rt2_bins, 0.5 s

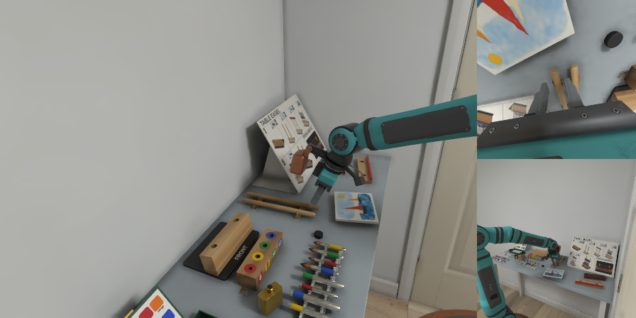R 575 -120 58, 37 0 -93, -2 100 0, 32. Camera 356 695 588, 47 -78 -42, -87 -48 -8

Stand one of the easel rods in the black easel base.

0 138 127 105 129 127 126 182
